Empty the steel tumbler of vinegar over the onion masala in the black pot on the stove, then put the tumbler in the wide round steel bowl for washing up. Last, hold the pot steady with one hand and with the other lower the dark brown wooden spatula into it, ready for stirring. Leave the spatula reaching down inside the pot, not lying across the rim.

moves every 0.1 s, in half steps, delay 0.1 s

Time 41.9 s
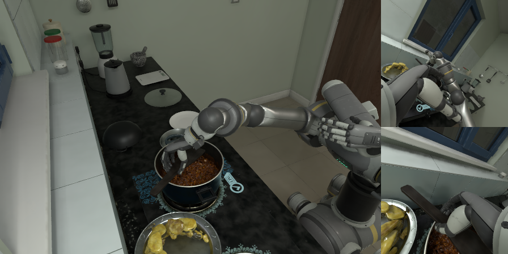C537 R477650392490595471406500535025t513520604i518557605m504559605r489560602l477557592e547644456 L592611398473520594596510525081t513510603i518411604m503411605r489410602l476412586e628668314

R499502490
Rt500522493r501496499l499498499
hold
L498500498t500499500i500501500m500501500r500502500l500501501
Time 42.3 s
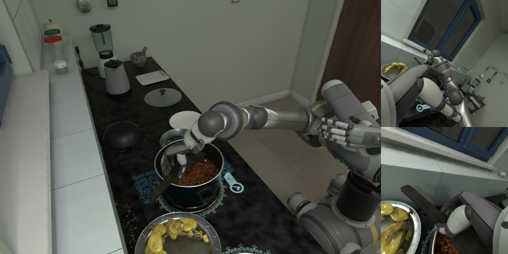C537 R477651390489595472407500536025t513520604i518557605m504559605r489560602l476557592e549643451 L592611398473520594596510525081t513510603i518411604m503411605r489410602l476412586e628668314

R500500500 L484502498494498501500t500496501i500504501m500505500r500505500l500503502
L466504497486494499500i500505501r500505500
L445506495478490500500t500495501i500504501m500505500r500505500l500503502
L431508493474488501500t500492502i500504501m500501500
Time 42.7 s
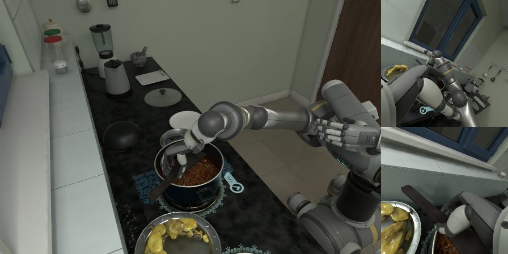C537 R477651390489595472407500536025t513520604i518557605m504559605r490560602l476557591e549643451 L587612398471526592596512527079t513507604i518415605m503415605r490415602l476415587e627667315

L421510492470486499500t500498500i500501500m500501500r500501500
L417512492466484499500t500496501i500502500m500501500
Rl501498500 L415512492466484501500t500490501i500505501m500504500
L415510492466484501500t500502500i500499500m500501500
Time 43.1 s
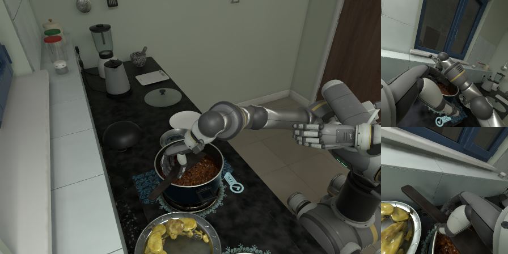C537 R477651389489595472407500536025t513520604i518557605m504559605r490560602l476557591e549643451 L572614396463544582593517532073t513502605i518418606m503416605r490417602l476416588e622661318

L415512490466484501500t500504499
L415512492466486501500i500497499
L417516492466484499500
L419520494466484499500
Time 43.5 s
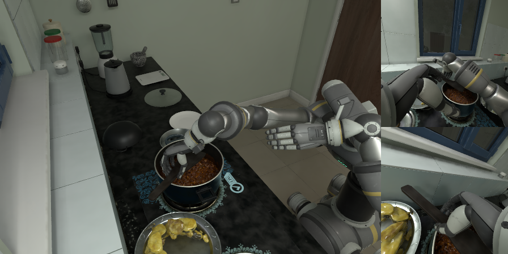C537 R477651389489595472407500536025t513520604i518557605m504559605r490560602l477556592e549643451 L551618393455565561589528537073t513503605i518417606m503418605r490417602l476416588e615655323

L425530495466484501500
L431542497466484501500
L439556496466484501500
L445564497466486501500
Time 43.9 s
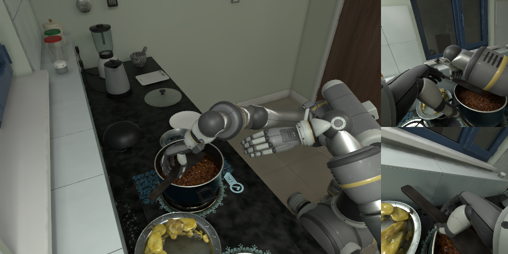C537 R477651389489595472407500535025t513520604i518557605m504559605r490560602l477556592e549643451 L535626390449578537584537539074t513504605i518417605m503417605r490417602l476416588e609651329

L448570499466486501500
L448572499466484501500
L450572499466484501500
L450572499466486499500
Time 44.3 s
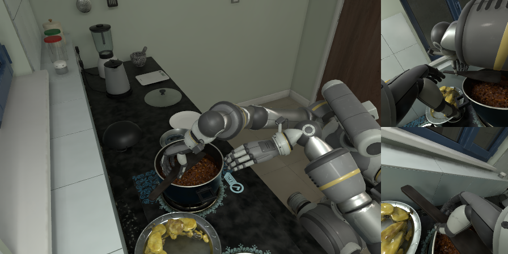C537 R477651390489595472407500536025t513520604i518557605m504559605r490560602l477556592e549643451 L524641389446583510580547537074t513504605i518417605m503417605r490417602l476416588e605652332

L451568497468486499500
L454564498470486501500
L462554500476488500500
L472542499482492500500
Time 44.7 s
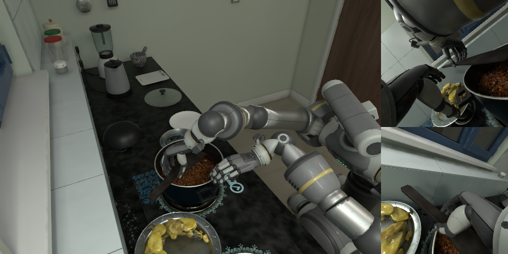C537 R477651389489595472407500536025t513520604i518557605m504559605r490560602l477556592e549643451 L513655388446583485577555533074t513504605i518417605m503417605r490417602l476416588e599654338

L484522500488496501500
L494508501
L500500500
hold
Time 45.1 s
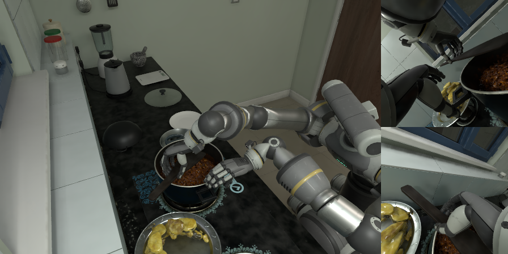C537 R477651390489595472407500535025t513520604i518557605m504559605r490560602l477556592e549643451 L510660387447582478576558531074t513504605i518417605m503417605r490417602l476416588e597655341

hold
hold
hold
hold
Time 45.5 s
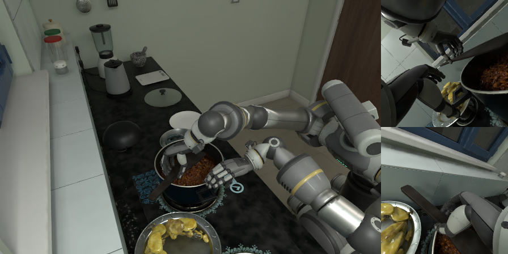C537 R477651390489595472407500536025t513520604i518557605m504559605r490560602l477556592e549643451 L510660387447582478576558531074t513504605i518417605m503417605r490417602l476416588e597655340

hold
hold
hold
hold
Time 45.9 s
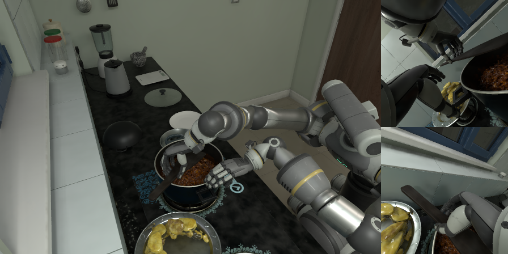C537 R477651390489595472407500536025t513520604i518557605m504559605r490560602l477556592e549643451 L510660387447582478576558531074t513504605i518417605m503417605r490417602l476416588e597655340

hold
hold
hold
hold
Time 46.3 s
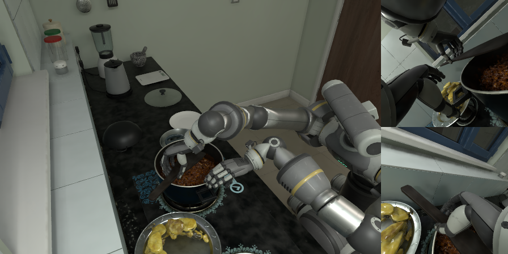C537 R477651390489595472407500535025t513520604i518557605m504559605r490560602l477556592e549643451 L510660387447582478576558531074t513504605i518417605m503417605r490417602l476416588e597655340

hold
hold
hold
hold
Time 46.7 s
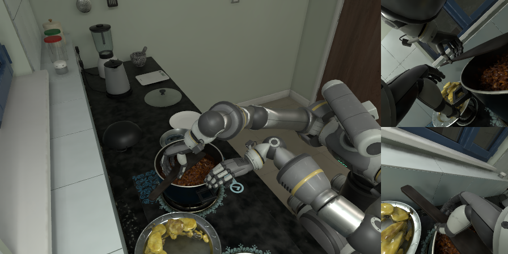C537 R477651390489595472407500535025t513520604i518557605m504559605r490560602l477556592e549643451 L510660387447582478576558531074t513504605i518417605m503417605r490417602l476416588e597655340

Rr500497500l502499500
hold
hold
Rt500521494r500495499l499500500
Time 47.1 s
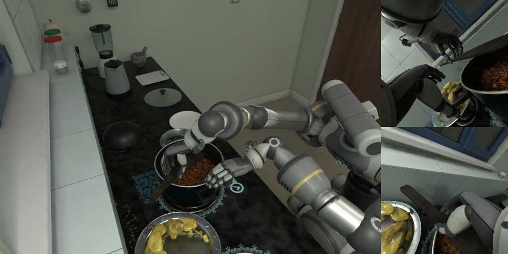C537 R477651390489595472407500535025t513520604i518557605m504559605r490561603l478555592e549643451 L510660387447582478576558531074t513504605i518417605m503417605r490417602l476416588e597655340

hold
hold
hold
hold
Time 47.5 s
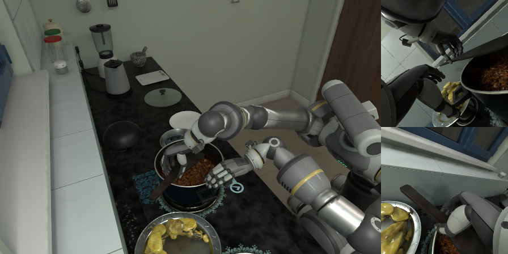C537 R477651390489595472407500535025t513520604i518557605m504559605r489560603l477556592e549643451 L510660387447582478576558531074t513504605i518417605m503417605r490417602l476416588e597655340

hold
hold
hold
hold
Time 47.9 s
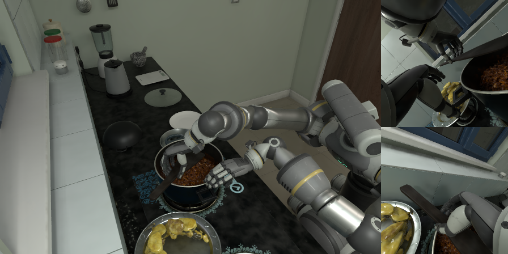C537 R477651390489595472407500536025t513520604i518557605m504559605r489560603l477556592e549643451 L510660387447582478576558531074t513504605i518417605m503417605r490417602l476416588e597655340

hold
hold
hold
hold
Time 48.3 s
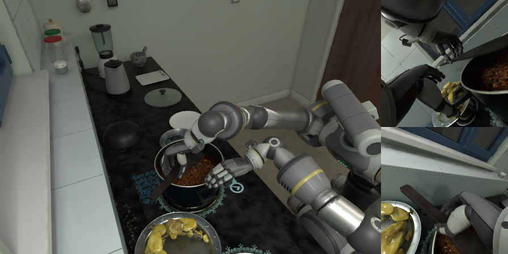C537 R477651390489595472407500535025t513520604i518557605m504559605r489560603l477556592e549643451 L510660387447582478576558531074t513504605i518417605m503417605r490417602l476416588e597655340

hold
hold
hold
Rt501522493m499494498l500499500
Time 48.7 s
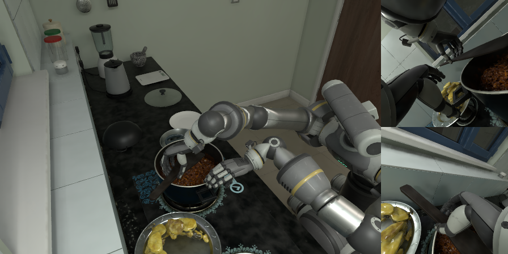C537 R477651390489595472407500535025t513520604i518557605m504559605r489560603l477556592e549643451 L510660387447582478576558531074t513504605i518417605m503417605r490417602l476416588e597655340

hold
hold
hold
hold
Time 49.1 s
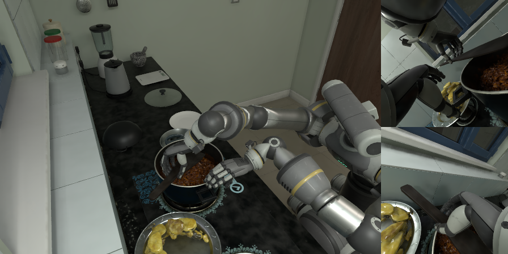C537 R477651390489595472407500536025t513520604i518557605m503559605r489560603l477555592e549643451 L510660387447582478576558531074t513504605i518417605m503417605r490417602l476416588e597655340

hold
hold
hold
hold
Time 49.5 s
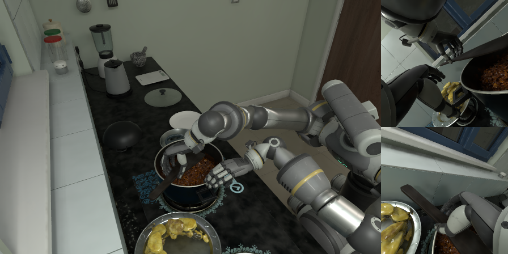C537 R477651390489595472407500535025t513520604i518557605m503559605r489560603l477555592e549643451 L510660387447582478576558531074t513504605i518417605m503417605r490417602l476416588e597655340

hold
hold
hold
hold
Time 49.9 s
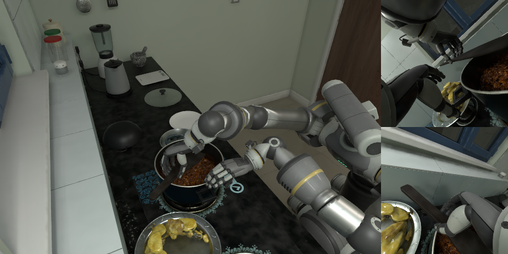C537 R477651390489595472407500535025t513520604i518557605m503559605r489560603l477555592e549643451 L510660387447582478576558531074t513504605i518417605m503417605r490417602l476416588e597655340

hold
hold
hold
hold
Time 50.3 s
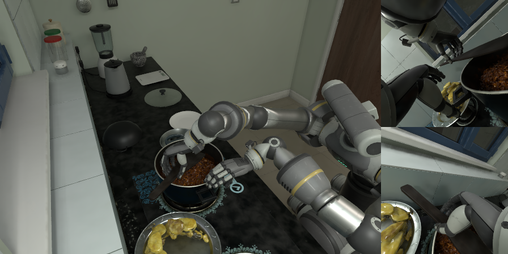C537 R477651390489595472407500535025t513520604i518557605m503559605r489560603l477555592e549643451 L510660387447582478576558531074t513504605i518417605m503417605r490417602l476416588e597655340

hold
hold
hold
hold
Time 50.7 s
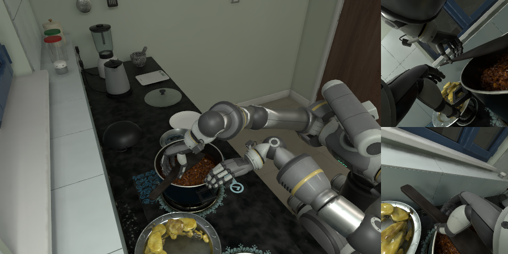C537 R477651390489595472407500535025t513520604i518557605m503559605r489560603l477555592e549643451 L510660387447582478576558531074t513504605i518417605m503417605r490417602l476416588e597655340

hold
hold
hold
hold
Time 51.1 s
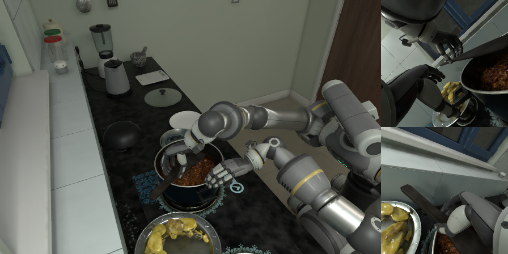C537 R477651390489595472407500535025t513520604i518557605m503559605r489560603l477555592e549643451 L510660387447582478576558531074t513504605i518417605m503417605r490417602l476416588e597655340

hold
hold
hold
hold
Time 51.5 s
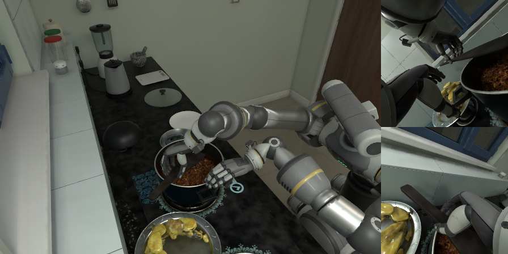C537 R477651390489595472407500535025t513520604i518557605m503559605r489560603l477555592e549643451 L510660387447582478576558531074t513504605i518417605m503417605r490417602l476416588e597655340

hold
hold
hold
hold
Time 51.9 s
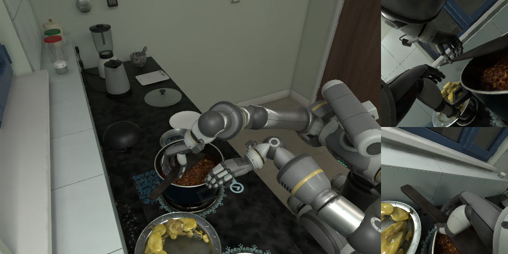C537 R477651390489595472407500536025t513520604i518557605m503559605r489560603l477555592e549643451 L510660387447582478576558531074t513504605i518417605m503417605r490417602l476416588e597655340

hold
hold
hold
hold
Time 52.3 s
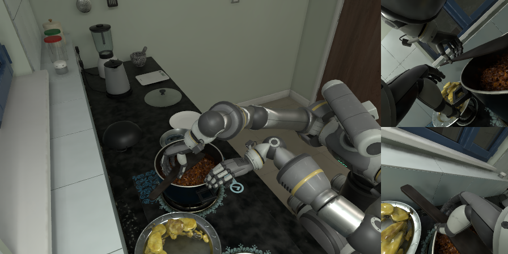C537 R477651390489595472407500536025t513520604i518557605m503559605r489560603l477555592e549643451 L510660387447582478576558531074t513504605i518417605m503417605r490417602l476416588e597655340

hold
hold
hold
hold
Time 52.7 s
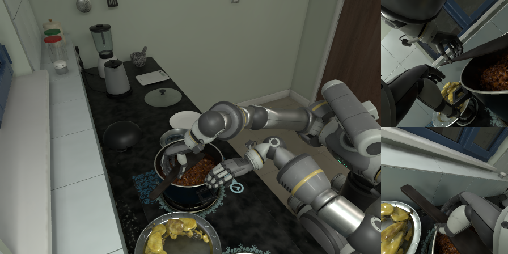C537 R477651390489595472407500535025t513520604i518557605m503559605r489560603l477555592e549643451 L510660387447582478576558531074t513504605i518417605m503417605r490417602l476416588e597655340

hold
hold
hold
hold
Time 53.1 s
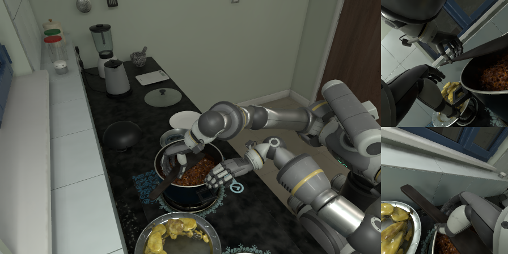C537 R477651390489595472407500535025t513520604i518557605m503559605r489560603l477555592e549643451 L510660387447582478576558531074t513504605i518417605m503417605r490417602l476416588e597655340

Rm501493497
hold
hold
hold
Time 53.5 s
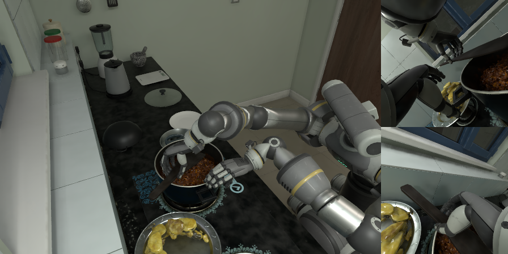C537 R477651390489595472407500535025t513520604i518557605m503559604r489560603l477555592e549643451 L510660387447582478576558531074t513504605i518417605m503417605r490417602l476416588e597655340

hold
hold
hold
hold
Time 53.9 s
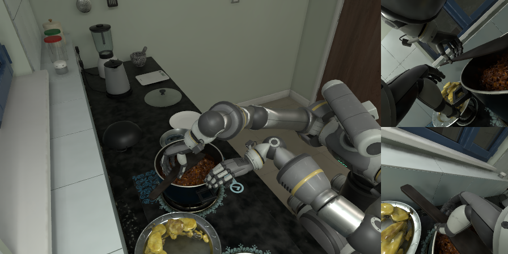C537 R477651390489595472407500535025t513520604i518557605m503559604r489560603l477555592e549643451 L510660387447582478576558531074t513504605i518417605m503417605r490417602l476416588e597655340

hold
hold
hold
hold
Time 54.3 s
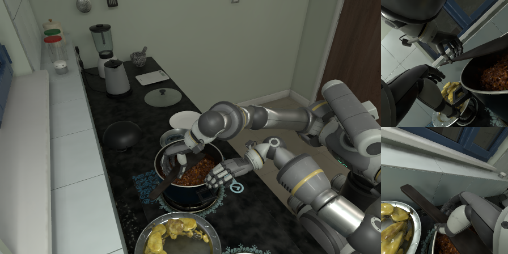C537 R477651390489595472407500535025t513520604i518557605m503559604r489560603l477555592e549643451 L510660387447582478576558531074t513504605i518417605m503417605r490417602l476416588e597655340

hold
hold
hold
hold
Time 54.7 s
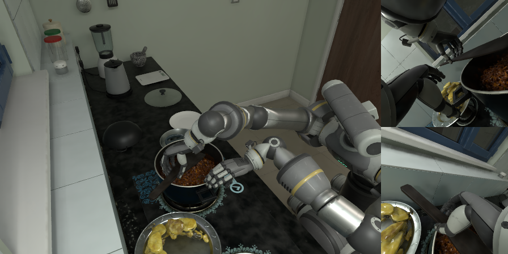C537 R477651390489595472407500535025t513520604i518557605m503559604r489560603l477555592e549643451 L510660387447582478576558531074t513504605i518417605m503417605r490417602l476416588e597655340

hold
hold
hold
hold
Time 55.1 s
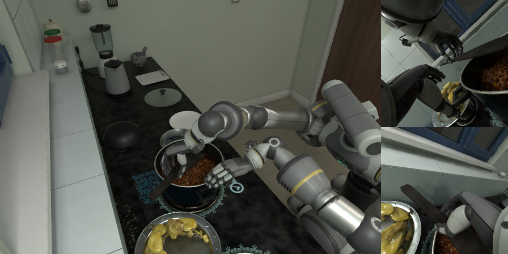C537 R477651390489595472407500536025t513520604i518557605m503559604r489560603l477555592e549643451 L510660387447582478576558531074t513504605i518417605m503417605r490417602l476416588e597655340

hold
hold
hold
hold
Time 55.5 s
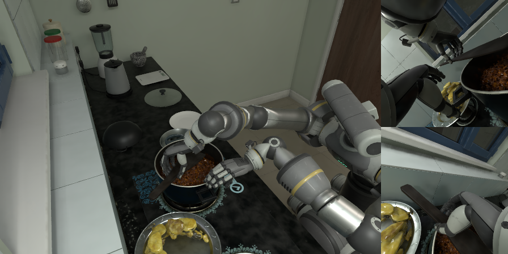C537 R477651390489595472407500536025t513520604i518557605m503559604r489560603l477555592e549643451 L510660387447582478576558531074t513504605i518417605m503417605r490417602l476416588e597655340

hold
hold
hold
hold
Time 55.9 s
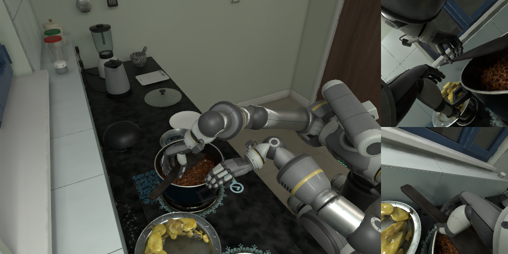C537 R477651390489595472407500536025t513520604i518557605m503559604r489560603l477555592e549643451 L510660387447582478576558531074t513504605i518417605m503417605r490417602l476416588e597655340

hold
Ri499490497m500494498r500495498
hold
hold
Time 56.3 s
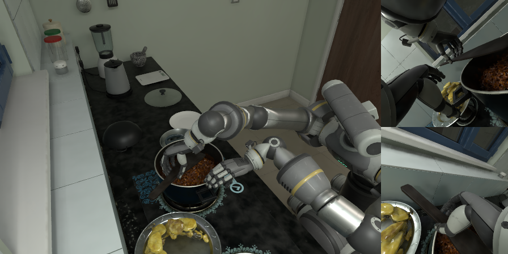C537 R477651390489595472407500536025t513520604i517557605m503559604r489560602l477555592e549643451 L510660387447582478576558531074t513504605i518417605m503417605r490417602l476416588e597655340

hold
L492510497502500496500
L481522494503500492500
L473536491505500487500
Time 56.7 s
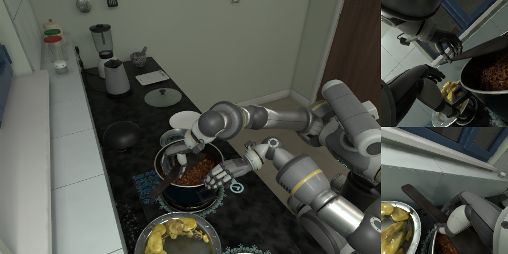C537 R477651390489595472407500536025t513520604i517557605m503559604r489559602l477554592e549643451 L510660387448582478576557531074t513504605i518417605m503417605r490417602l476416588e597656341

L471540489507500487500
L473540489505500489500
L475538492503500492500
L481532494
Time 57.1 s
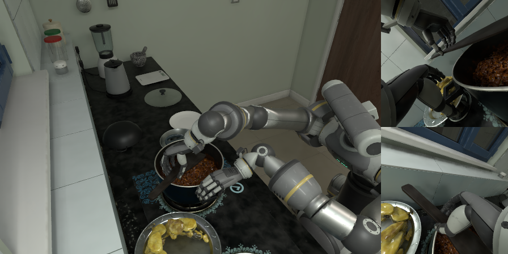C537 R477651389489595472407500536025t513520604i517557605m503559604r489559602l477554592e549643451 L504669385456588482581548534074t513504605i518417605m503417605r490417602l476416588e595659342

L487522495
L496510496
hold
L500500500
